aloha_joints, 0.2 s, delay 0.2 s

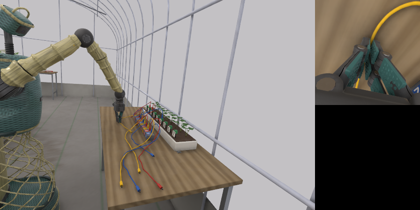R joints 132 -7 16 98 -13 -34 108, 747 -14 21, 1 0 -100, 99 17 1, 4. Torso joints 566. Base. Camera 486 -1358 498, 40 89 -23, 92 -39 10
[2.300, -0.128, 0.288, 1.717, -0.234, -0.590, 1.882, 0.04, 0.566, 0.000, 0.000, 0.000]

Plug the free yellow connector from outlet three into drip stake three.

[2.301, -0.229, 0.342, 1.671, -0.179, -0.619, 1.969, 0.00, 0.565, 0.000, 0.000, 0.000]
